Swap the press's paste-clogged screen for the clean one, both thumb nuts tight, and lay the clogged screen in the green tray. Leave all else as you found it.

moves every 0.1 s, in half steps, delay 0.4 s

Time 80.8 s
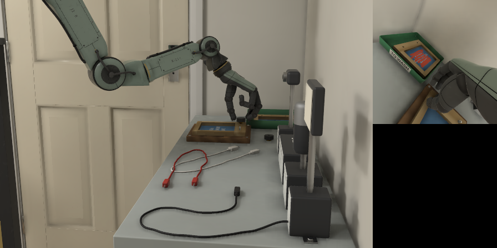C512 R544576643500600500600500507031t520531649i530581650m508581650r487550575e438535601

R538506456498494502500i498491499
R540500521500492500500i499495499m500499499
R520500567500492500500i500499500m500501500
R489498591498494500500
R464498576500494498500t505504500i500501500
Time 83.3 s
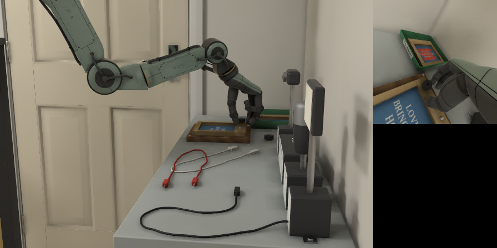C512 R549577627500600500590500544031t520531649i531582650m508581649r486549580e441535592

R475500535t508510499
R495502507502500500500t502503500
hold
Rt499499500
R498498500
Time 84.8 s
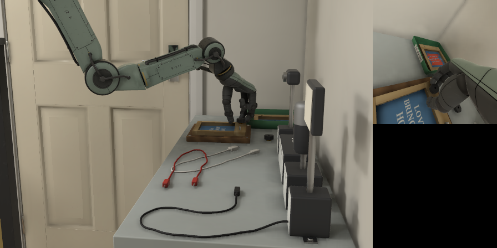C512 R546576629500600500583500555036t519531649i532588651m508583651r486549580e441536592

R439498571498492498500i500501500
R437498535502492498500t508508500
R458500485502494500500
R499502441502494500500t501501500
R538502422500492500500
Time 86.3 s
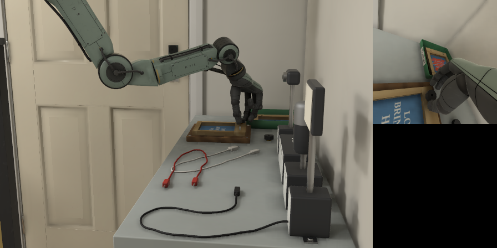C512 R543577640500600500570500572035t517527649i531581650m508581650r486549580e444534594

R574502443500494502500t499499500
R572504473498494502500m499490497
R538500515498494500500i498493498m500497499
R493498554500494498500i499498499m500499500
R445498566500492498500i500501500m500501501
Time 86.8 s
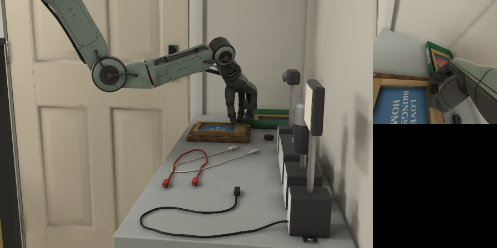C512 R547577630500600501564500577035t520531649i532587651m508583650r486549580e448532591

R421498551500492500500i500501500
R430500515502494500500t508507500
R463502475500494500500t504505500
R515502443500492502500t501502500
R561502435500492502500
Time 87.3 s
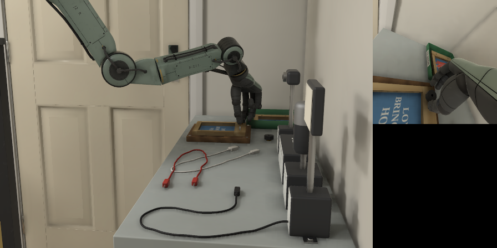C512 R543577639500600500559500581035t517527649i530581650m508581650r486549580e446533594

R582502454500494500500t499500500
R577502482500494500500i500498500m498489497
R536500517498494500500i499493500m499497499
R485498553498494500500i500498500
R438498559500494498500m500501500
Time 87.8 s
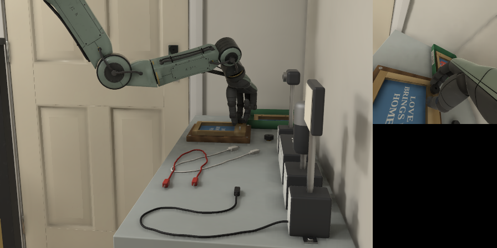C512 R548577631500600501552499585035t520531649i532587650m508584651r486549580e452530590

R420498540500494498500
R460500501502492502500t512505500i500501500
R516500468500492500500t509507499
R530500469t502502500
R514502486t499500500
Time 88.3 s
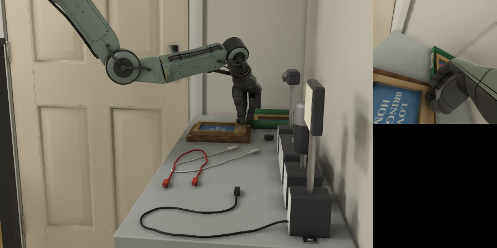C512 R543577639500600500547500588036t513525649i531580650m508581650r486549580e449531593

hold
hold
hold
hold
R504502501
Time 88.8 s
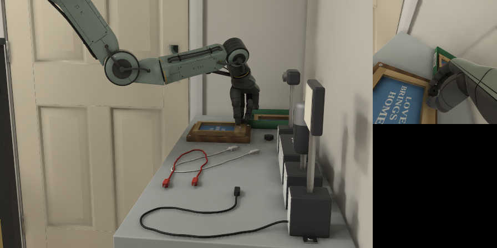C512 R545577634500600500543500590031t520531648i531581650m508581650r486549580e452529592

R502502500
hold
hold
hold
Rt500501500i500499500m500499500
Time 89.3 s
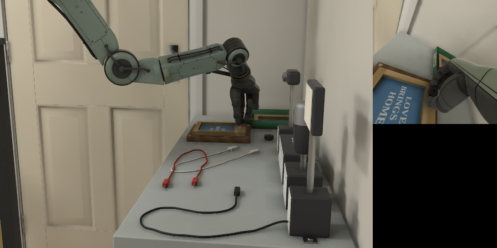C512 R546577634500600500543500590031t520531648i531581650m508581650r486549580e453529592

Rt500505500i500495500m500496500
Rt500508500
Rt500504500i500495500m500496500
Rt500498500i500495500m500496500
Rt500501500i500499500m501500500
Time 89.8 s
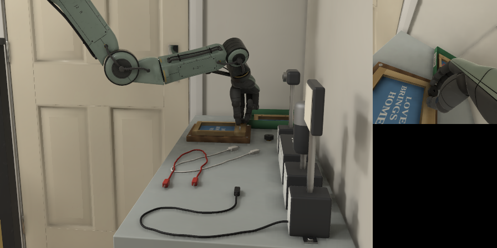C512 R546577634500600500543500590028t520532648i531580650m508580650r486549580e453529592

Rt501516496i499493498m500494498r500500498
Rt503532489i498487495m499488494r500500496
R500500500500504500500t505542482i497481493m499482492
R500500500500520500500t505539483i497481493r500500496
R502498500500536500500t505539483i496480493m499482492r500500497
R502498500500544500500m499482492r500500497
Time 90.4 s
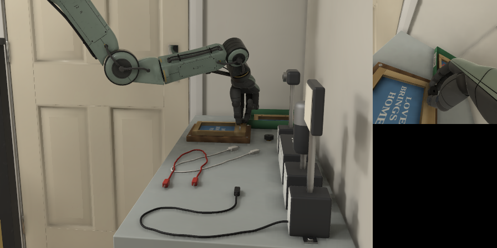C512 R546577634500600500543500590021t520536649i531576650m508576650r486549579e453529592

R502498500500546500500t508539483r500501497
R504498499500546500500i497482493r500501497
R504498499498546498500
R502498498498546498500t512540482m499481491r500501497
R502498498500548500500
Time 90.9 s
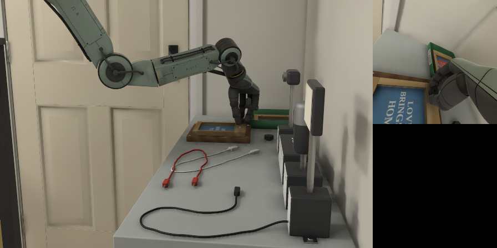C512 R545577634499600501566500575018t515538648i531574650m508576649r486549573e445533592

R504498497500548500500t514539483r500501497
R504498497498546500500
R504498497498534500500
R504498497498524500500t516538483i496484494r500501499
R503498494498520500500
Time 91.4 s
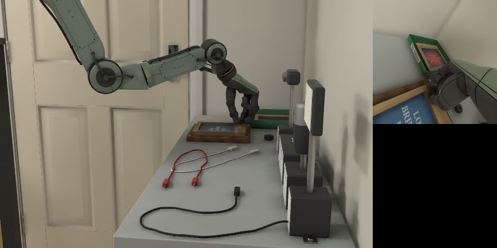C512 R545577635499600501591500540017t513538648i532573649m508577649r486551569e438536595

R503498494500518500500t518538484i496485494
R503498494500518500500
R503498494498520500500t519537484
R503498494498530500500t519537484
R503498494498540500500t520536484m499481491
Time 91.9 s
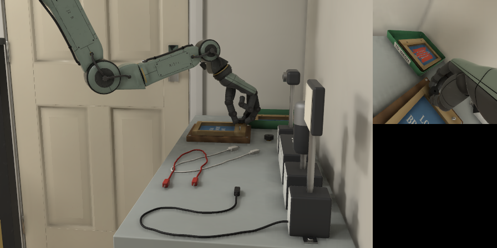C512 R545577635499600501599500516017t512538648i532572649m508577649r486552567e437537597

R503498494498536500500
R503498494500526500500t521536484
R503498494500520500500
R500500498500494500500
Rt522537484
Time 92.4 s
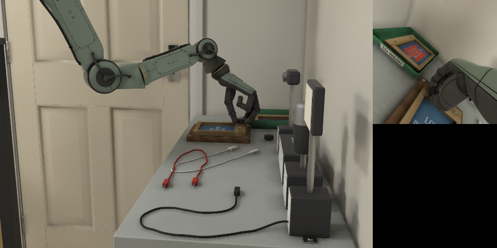C512 R545577635500600500600500493018t513538648i532572649m509577649r486552567e437536600

hold
hold
hold
R500498498t512519494i497492497m499490496
R500496498t499500500i500499500m500499500
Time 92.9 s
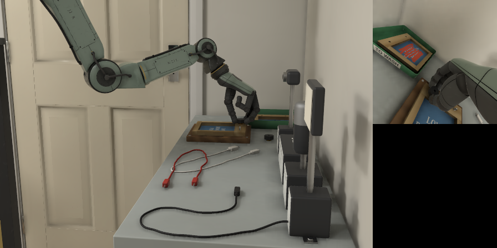C512 R545577635500600501600500491018t515538648i532573649m509577649r486552567e437536599

Rt500499500i500501500m500501500
hold
R500496500t502500500i500501500
R500496500i500501500m500501500
R500492500t501496500i500504500m500505500r500500501
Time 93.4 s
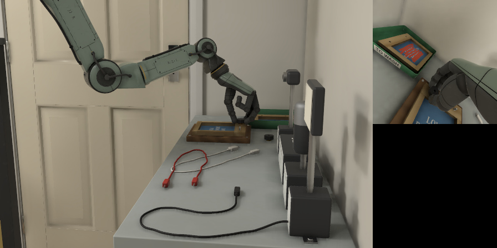C512 R545577635500600501600500491021t514536648i533574650m509578650r486552567e437536599

R500488500t503492500i499510500m500509500r500498506
R500480498t504487500i498512500m500510500
R505472493t503490500i498510500m500509500r500499506
R522478470t502495500m499504500r500499506
R539492448r500499506
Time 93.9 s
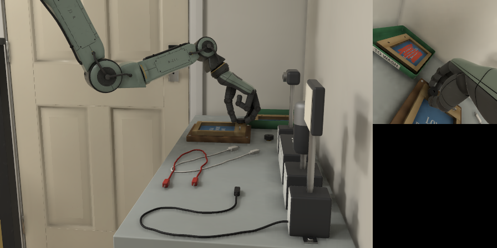C512 R545576635500600501599500490028t515533648i533578650m509581650r486552567e437536600

R551498434m500499500r500499505
R553500428498500500500t500501500
R556500426m500499500
R551504430
R539516448
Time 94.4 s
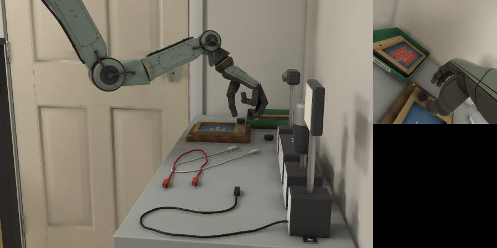C512 R551571627500600501599500490049t519522649i531589650m508591650r487549578e443534597

R522532470
R508536487498500500500
R500532498
R500518502
R498506502
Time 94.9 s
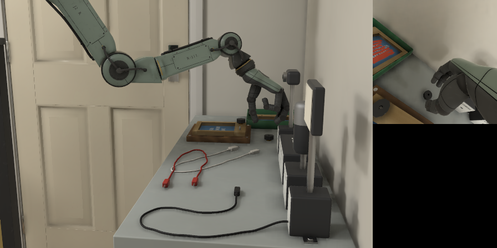C512 R564574609500600500599500490048t519523649i531590650m508590650r486549580e451530593

hold
hold
hold
hold
hold
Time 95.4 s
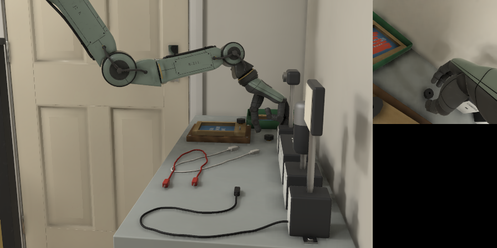C512 R565580608500600499599500490048t519523649i531590650m508590650r486549580e450531592

R500498502
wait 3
R500514500502498500500t500503500i500497500m500497500
R502526500t500507500i500494500m500493500
R500528498500498500500t500510500i500491500m500490500
R500520498t500511500i500489500m500489500
R498512500t500510500i500489500m500489500
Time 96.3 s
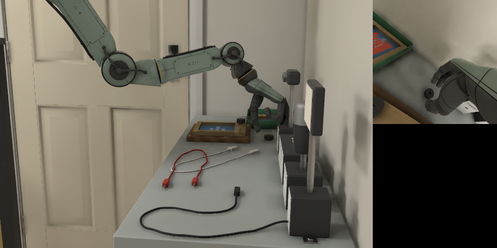C512 R565580609500600500599500490048t519523649i531590650m508590650r486549580e450531592

Rt500508500i500495500m500495500
R500500500t500499500i500499500m500499500
Rt501508498i499497499m500497498r500500499
Rt502516494i499492497m500492496r500500496
Rt503522492i498489496m499490495
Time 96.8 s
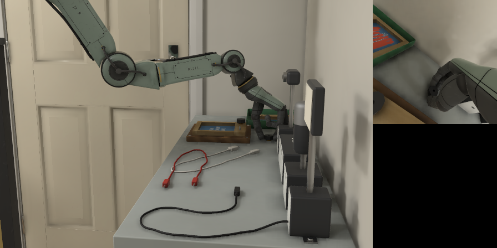C512 R565585609500600500600500491023t519534649i531577650m508576650r486549580e450531592

Rt502521493r500500496
R500498500t502521494i498488497m499489496r500500497
R500488500r500500497
R500474500r500501497
R500458500
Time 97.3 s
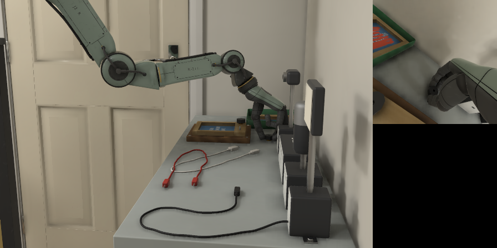C512 R565585609500600500600500491020t520537648i531576650m508575649r486549576e450531592

R496448501m500490496r500501497
R481452504
R465466506r500501497
R445484507
R428498509
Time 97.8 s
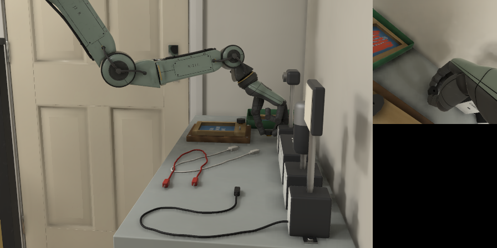C512 R565578609500600500600500491020t519536648i531576650m507575649r486550572e450531592

R426502511r500501499
R434502510
R453506506
R473510503
R488508502
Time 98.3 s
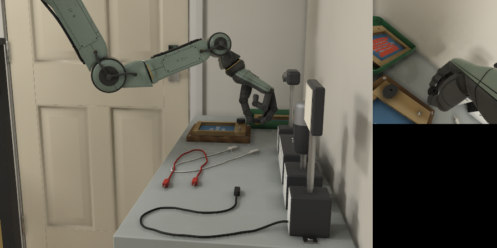C512 R551572611500600500600500491020t519536648i531575650m507575649r486551568e437537592

R498502502
hold
hold
R500500500
hold
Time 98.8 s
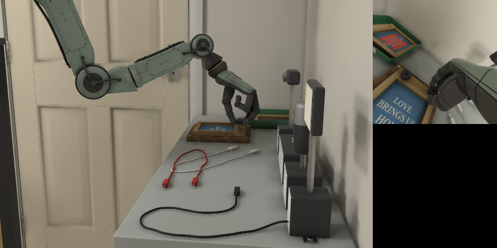C512 R542573612500600500600500491020t519536648i531575650m507575649r486552568e431539591

R500502502
R500504502
R500506500
R500506500
R500508500
R500510500
R498510500
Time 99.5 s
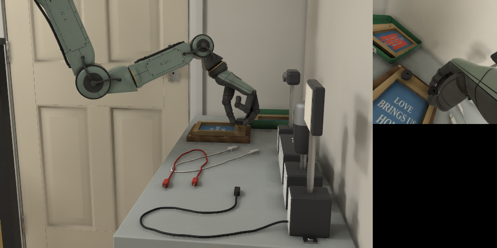C512 R542574612500600500600500491020t519536648i531575650m507575649r486552568e431539591

hold
hold
R492500533500496500500t502516495i499491497m500493497
R481500554500494500500t501505499i500497499m500498499
R474500515502492500500t502499500i500501500m501498499
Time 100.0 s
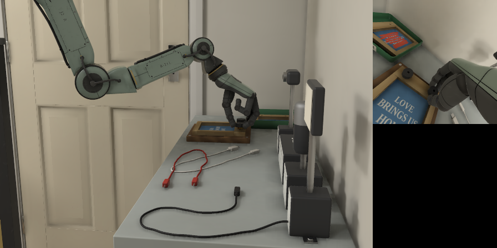C512 R542576612500600500600500491020t519536648i531576650m507575649r486552568e430540591

R476502451500492500500t501494502
R495504423500492502500t500493501i500505501m500490497
R520506424499494504500t500496500i498498499
R536506474500494502500t500495500i497493498m500500499
R540500537500494500500i499500499m500504500r500499502
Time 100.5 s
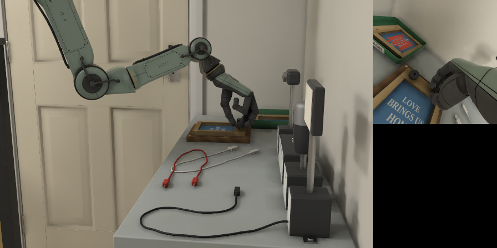C512 R540576614501600500600499495022t519540647i531575650m508588653r486552568e427541590

R518500583498494500500i500502500r500498506
R488498593498494500500i501502500r500499506
R466498566502492498500t512507500r500499506
R456500513502494498500t507507500r500499504
R466502453502494500500t501501500r500499504
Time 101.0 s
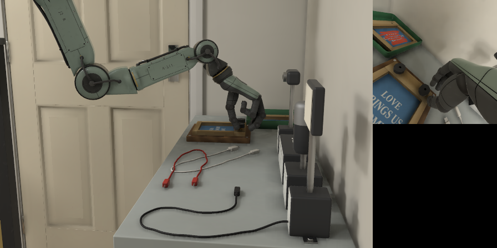C512 R546576609500600500600500502031t513529648i530580650m508580649r486551569e434538590

R486500416500492500500r500499503
R516502409500494502500
R535504430500496502500m499490498
R540502487498494502500i498492499m500498499
R532498546498494500500i499498500r500500501
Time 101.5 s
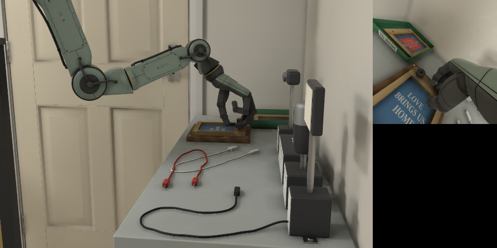C512 R539576615501600500600499510035t521532648i531581650m509590652r487549577e427541589

R506500583500494500500m500501500
R477500590500494500500i500501500
R460500560500494498500t510508500
R455502506500494498500
R472500450502492500500t501501500
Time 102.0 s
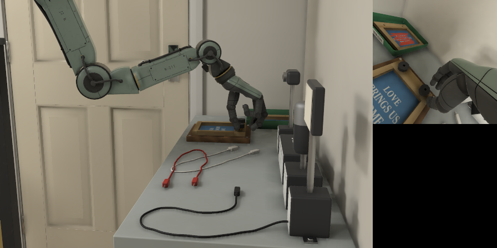C512 R547576610500600500599500515034t514527648i531581650m508581649r487548579e434538589

R499500411502492502500t499500500
R527502411500494502500
R542504437498496502500m500490498
R541502493500494500500i498492499m500497500
R528498550500494500500m500499500
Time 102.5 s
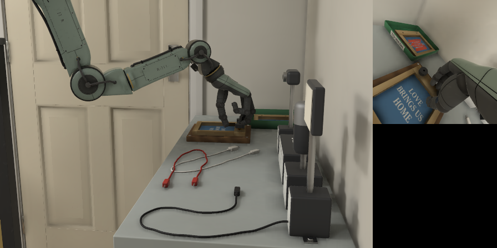C512 R539576614501600500597499523036t521531648i531581650m509590652r487548579e428540588

R496498582498494500500i500499500m500501500
R465498586498494498500
R451498554502494498500t510508500i500501500
R453502502500494500500t505506500
R479502445500492500500t501502500
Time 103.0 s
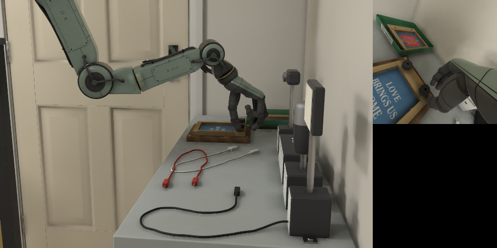C512 R547577611500600500596500528034t514527649i530580650m508580650r487548579e435538588

R511500413502492500500t499500500
R539502414500494502500
R552504442500496502500m499489498
R540502499500496502500i499492499m500497499
R520498553498494500500i500498500m500499500
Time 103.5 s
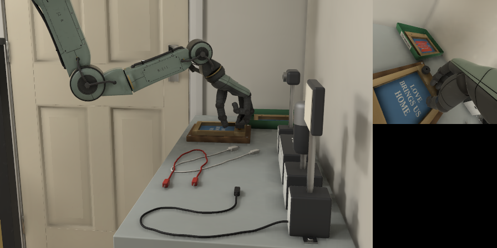C512 R538576614501600500593499536035t520532649i530581650m510591652r487548579e429540587

R486498583498494498500m500501500
R459498584500494498500
R465498556t510508500
R489500521500498500500t505507499
R500502500t501502500
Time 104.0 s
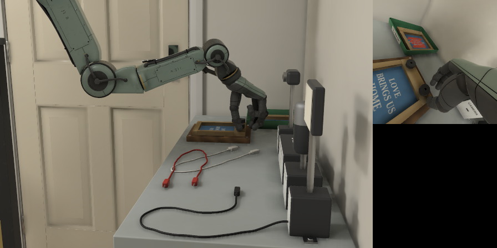C512 R547577611500600500591500541034t514528649i531581650m508580650r487548579e437538588

Rt499500500
hold
hold
hold
hold
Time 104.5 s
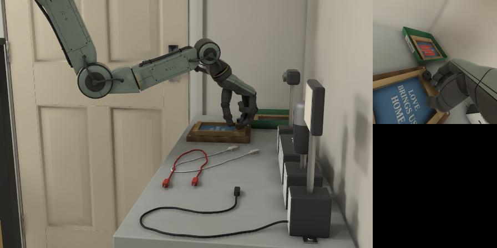C512 R541577621500600500590500544030t520532649i531581650m508581650r487548579e434539589

hold
R477500489500498500500
R461500475500496500500
R485500444500494500500
R520500418500492500500
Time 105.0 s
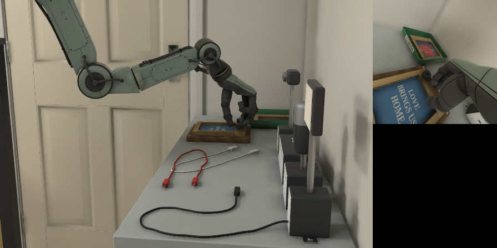C512 R541577621500600500590500544031t519531649i531581650m508581650r487548579e433539589

R552502420500494502500
R561504447500496502500m498487497
R542502501498496500500i498491498m500497499
R511498558498494500500i500498500
R473498583498494500500m500501500
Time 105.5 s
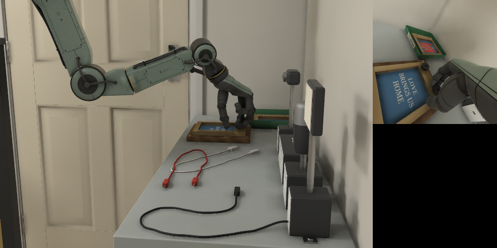C512 R540576609501600501587499549038t519531649i533589651m509587651r487548579e434538585

R446500576500494500500i500501500
R441500539502494498500t508508500
R455500488500494498500
R493500443500494500500
R532500419502494502500t500500499
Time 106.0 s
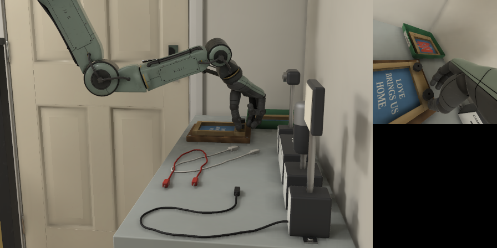C512 R543577616500600500584501553038t514524649i531581650m508581649r487548579e436538588

R560504427500494502500t500499500
R564504456498494502500i499497500m499489498
R541500507500496500500i498492499m500497500
R505498557500494500500i500498500m501500500
R462500576498494500500m500501500
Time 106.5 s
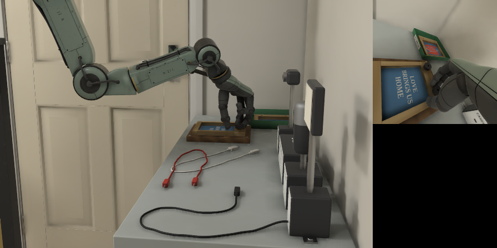C512 R541576609501600501580499559036t520532649i533588651m508586651r487548579e437537584

R435500566498494500500m500501500
R436500530502494498500t508508499
R458500485500494498500
R501500442500494502500t500501500
R544500423502494502500
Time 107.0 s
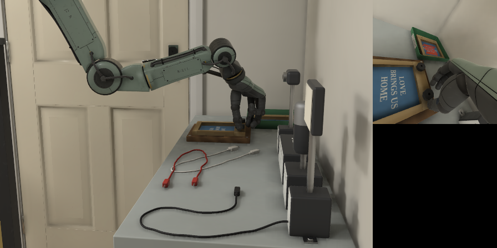C512 R543577616500600500577500564038t515524649i531581650m508581650r487548579e437537587

R571502434500494500500
R569504464498494502500m499489497
R539500511498496502500i498493499m500497500
R499498554500496500500m500499500
R453500573500494498500m500501501
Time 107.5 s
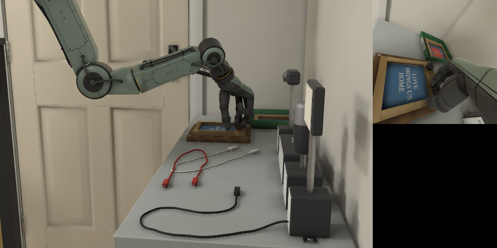C512 R542576609501600501572499569037t520531649i533588651m508586651r487548579e441536583

R426500559500494498500i500501500m500501500
R433500524500492500500t508507499
R460500479500492500500t504505499
R509502445502494500500t501501500
R551502428502494502500
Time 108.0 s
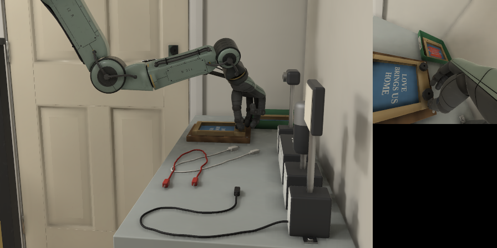C512 R542577616500600500568500573037t514524649i531581650m508581650r487548579e439537586

R576500443500496502500
R574502473498496500500m499489497
R540500515498496500500i498492499m500497499
R491498553498494500500i500498500
R446498564498494498500
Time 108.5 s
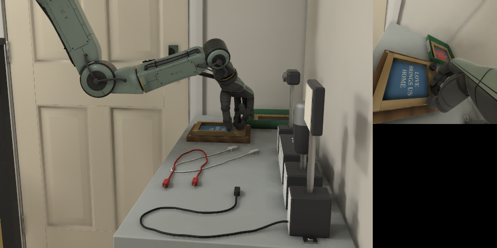C512 R541577609500600501562499578037t520531649i533588651m509587651r487548579e444534582

R425498549500494498500
R461500507502492500500t510506500
R514500466500494500500t504505499m500501500
R527500465
R512502483t499500500
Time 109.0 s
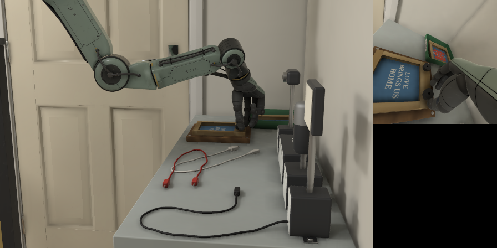C512 R542577616500600499559500581038t512524649i531581650m508580649r487548579e442535585

hold
R498498502500500500500
hold
Rt500502500i500497500m500499501
Rt500505500i500494500m500495501
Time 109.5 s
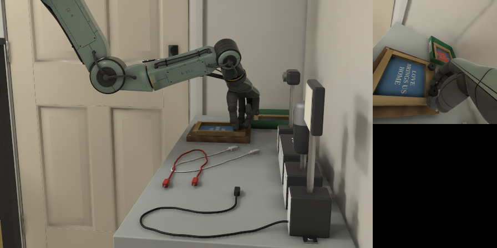C512 R542577612500600500555500583031t520531649i531581650m508581649r487548579e445534584

Rt500505500i500494500m500495500
Rt500505500i500494500m500494500
Rt500500499i500498499m500498499
Rt502515496i498492498m499492497r500500499
Rt504530489i497485494m499486493r500500496
